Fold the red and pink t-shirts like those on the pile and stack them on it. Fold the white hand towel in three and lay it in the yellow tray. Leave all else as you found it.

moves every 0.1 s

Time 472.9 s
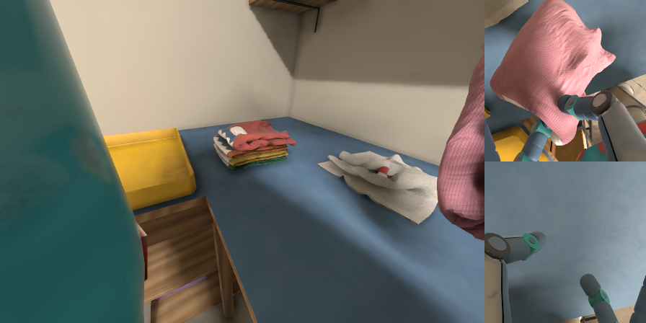C528 R626514230500600500436500423046t500470623i596500608m500529623r403500608e613450159 L564483281500600500572500430001t500500619i596500608m500486622r404500608e508444323 E552529

hold
hold
hold
hold
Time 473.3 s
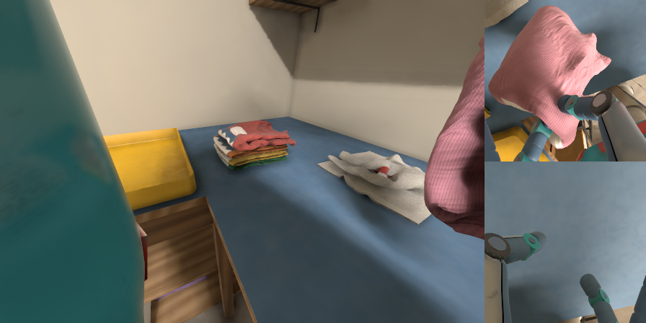C528 R626514230500600500436500423046t500470623i596500608m500529623r403500608e613450159 L564483281500600500572500431001t500500619i596500608m500486622r404500608e508444323 E552529

hold
Lm500513493
hold
hold
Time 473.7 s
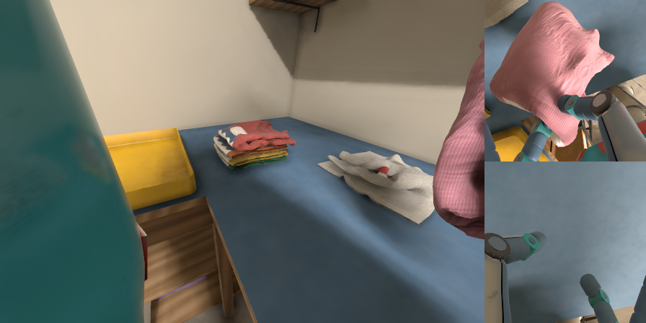C528 R626514230500600500436500423046t500470623i596500608m500529623r403500608e613450159 L564483281500600500572500431001t500500619i596500608m500486622r404500608e508444323 E552529

hold
hold
hold
hold
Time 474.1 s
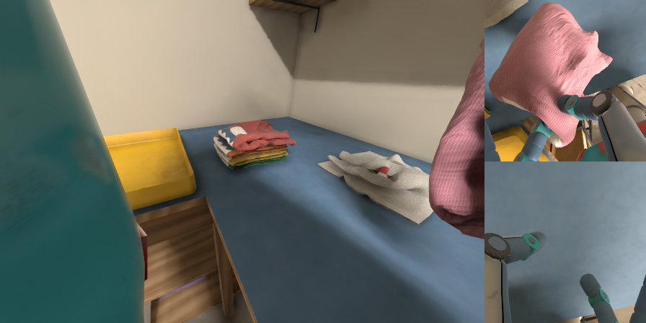C528 R626514230500600500436500423046t500470623i596500608m500529623r403500608e613450159 L564483281500600500572500431001t500500619i596500608m500486622r404500608e508444323 E552529

hold
hold
hold
hold
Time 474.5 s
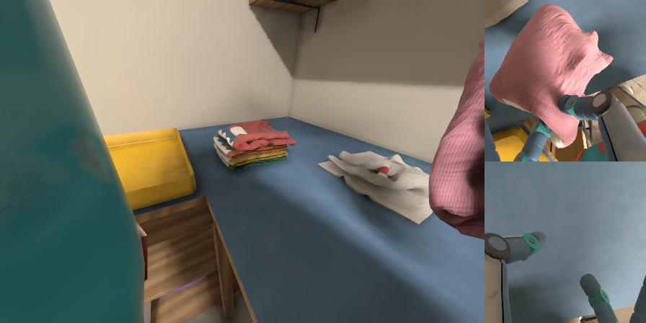C528 R626514230500600500436500423046t500470623i596500608m500529623r403500608e613450159 L564483281500600500572500431001t500500619i596500608m500486622r404500608e508444323 E552529

hold
hold
hold
hold
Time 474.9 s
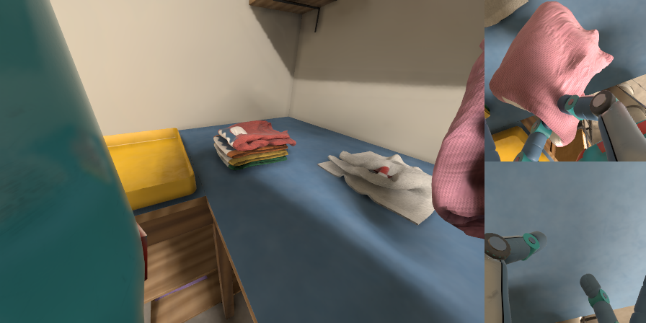C528 R626514230500600500436500423046t500470623i596500608m500529623r403500608e613450159 L564483281500600500572500431001t500500619i596500608m500486622r404500608e508444323 E552529

hold
hold
hold
hold
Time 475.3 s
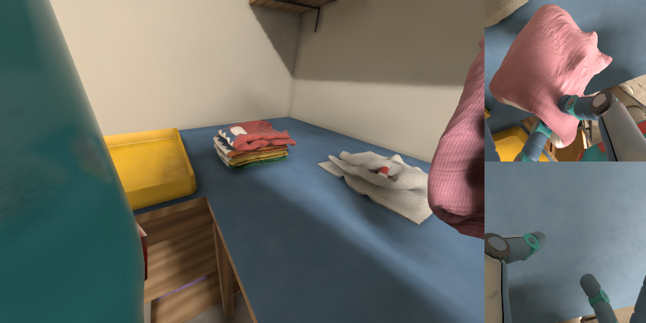C528 R626514230500600500436500423046t500470623i596500608m500529623r403500608e613450159 L564483281500600500572500431001t500500619i596500608m500486622r404500608e508444323 E552529

L497497504501502500500
L495497508501505500500
L495497510501506499500
L495496510502506499500
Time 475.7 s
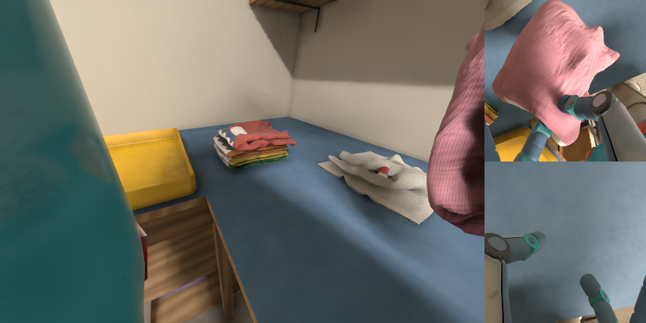C528 R626514230500600500436500423046t500470623i596500608m500529623r403500608e613450159 L563483284500600501568501427001t500500619i596500608m500486622r404500608e507444325 E552529

L494496511502506499500
L494496511502506499500e490493507
L494496512502507500500e489490506
L494495513502508500500e489491506
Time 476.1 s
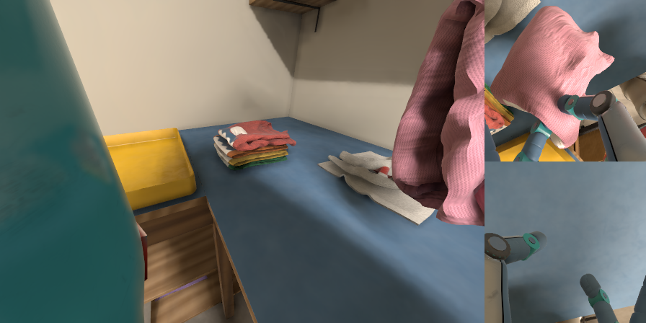C528 R626514230500600500436500423046t500470623i596500608m500529623r403500608e613450159 L560482289501600504561502420001t500500619i596500608m500486622r404500608e503442328 E552529

L493496514502508499500
L492496516502508499500
L492496517502509499500
L493495518503510499500
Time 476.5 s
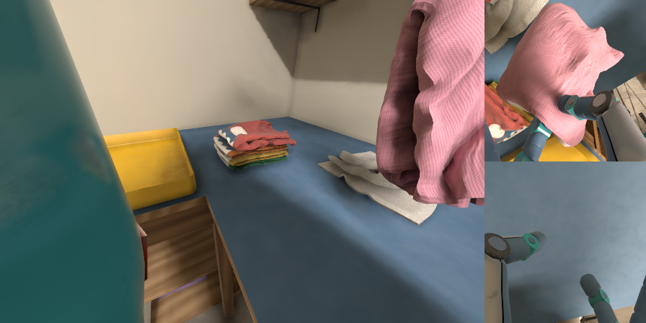C528 R626514230500600500436500423046t500470623i596500608m500529623r403500608e613450159 L558481296503600506550504413001t500500619i596500608m500486622r404500608e498441332 E552529

L492495519503511499500
L491495521503512500500
L491495523503512499500
L491495524504512499500
